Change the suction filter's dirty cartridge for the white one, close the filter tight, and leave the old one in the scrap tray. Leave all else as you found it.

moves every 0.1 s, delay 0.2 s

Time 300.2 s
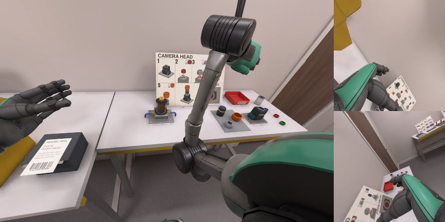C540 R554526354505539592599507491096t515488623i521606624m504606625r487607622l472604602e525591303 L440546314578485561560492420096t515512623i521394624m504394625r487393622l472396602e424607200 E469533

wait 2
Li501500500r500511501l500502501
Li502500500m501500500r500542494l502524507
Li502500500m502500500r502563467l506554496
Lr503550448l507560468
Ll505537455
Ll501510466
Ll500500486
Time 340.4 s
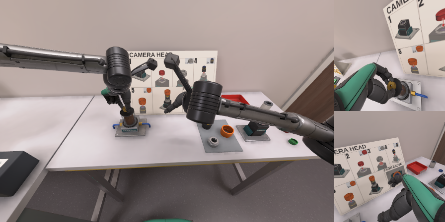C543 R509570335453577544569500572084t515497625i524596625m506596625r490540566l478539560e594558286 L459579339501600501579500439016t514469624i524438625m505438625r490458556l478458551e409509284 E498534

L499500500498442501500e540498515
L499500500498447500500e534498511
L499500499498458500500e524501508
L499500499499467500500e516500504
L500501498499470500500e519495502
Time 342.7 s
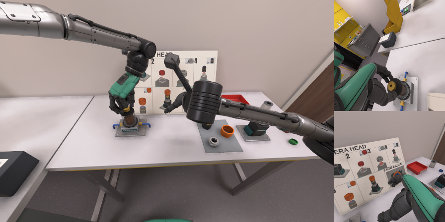C543 R509570335453577544569500573084t515497625i524596625m506596625r490540566l478539560e594558286 L458578339500600500576500565031t515476625i524430625m506431625r490460561l478460556e433505290 E498534

L500498499501557500500r500500502
L500499500501557500500r500500502l501500501
L500499500500557500500r500500502e465493483
L500499499500556500500
L500499499501556500500l500501501e448511479
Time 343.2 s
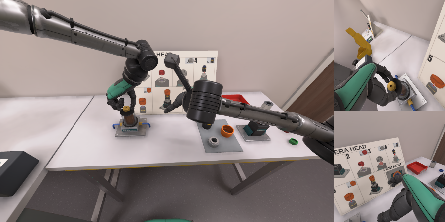C543 R509570335453577544569500573084t515497625i524596625m506596625r490540566l478539560e594558286 L458578339500600500597500477031t515476625i523430625m506431625r490460565l479460559e420498283 E498534

L500500499501556499500
L499500500501557499500e446525473
L499499500501556499500e449531471
L499499499501555500500
L499500500501552500500
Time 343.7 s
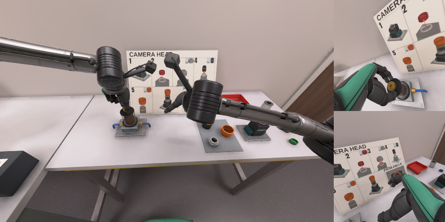C543 R509570335453577544569500573084t515497625i524596625m506596625r490540566l478539560e594558286 L459578339500600500529500404031t515476625i523430625m506431625r490460566l479461560e393508270 E498534

L499500501500546499500
L499500501500542498500e487514488
L499500501500542499500e491519496
L499500501500542499500e494530505
Re501500500 L498500501499542499500e498534511
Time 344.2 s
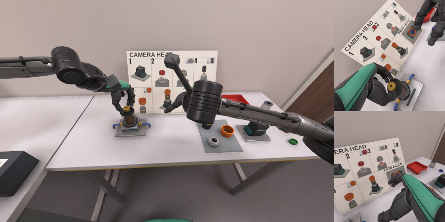C543 R509570335453577544569500573084t515497625i524596625m506596625r490540566l478539560e594558286 L459578338499600500444500417031t515476625i523430625m506431625r490460566l479461560e382519262 E498534

L498501501499546499500e505531517
L499501501499551499500
L500501500499555499500
L501500500499556500500
L501500500499557500500e538503538
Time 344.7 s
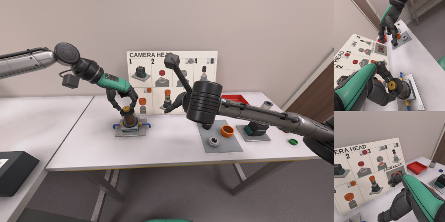C543 R509571335453577544569500572084t515497625i524596625m506596625r490540566l478539560e594558286 L458579339500600501401500489031t515476625i523430625m506431625r490460566l479461560e387532273 E498534

L501501500499557500500
L501500500499557500500e546495532
L501500499500557501500
L501499499500555501500e543492521
L501501499500553502500e540481516
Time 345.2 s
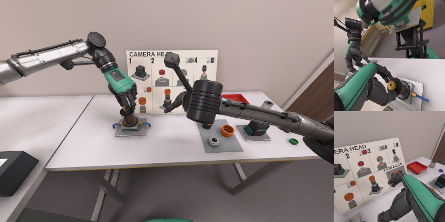C543 R509570335453577544569500572084t515497625i524596625m506596625r490540566l478539560e594557286 L458578339501600500440500580031t515476625i523430625m506431625r490460566l479461560e409532290 E498534

L500499500500537502500e528477508
L500499500499516502500
hold
hold
Lt500498500i500501500m500501500
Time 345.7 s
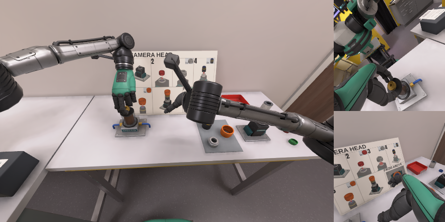C543 R509571335453577544569500573084t515497625i524596625m506596625r490540566l478539560e594558286 L459579339500600500500500600031t515476625i523430625m506431625r490460566l479461560e420526295 E498534

L500499500t500494500i500505500m500505500
hold
Lt500495500i500505500m500505500
Lt500495500i500505500m500505500
Lt500500499i500505500m500503500
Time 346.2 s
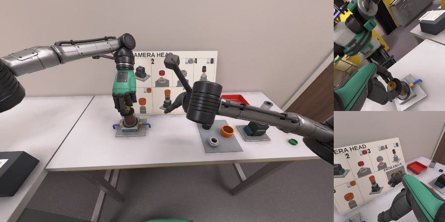C543 R509571335453577544569500573084t515497625i524596625m506596625r490540566l478539560e594558286 L458579339500600499499501600022t515472625i523434625m506435625r490460566l479461560e420526295 E498534

Lt501494498i500503499m500503498l500500499
Lt502485496i499506498m500506497r500500497l501500498
Lt502478493i498509497m500509496l501500497
L499500500500484500500i498509497r500500497
L499499500500461500500t503479493i498511497m500511496r500500497l501500497e476500490
L499499499500447500500i499511496r500500497
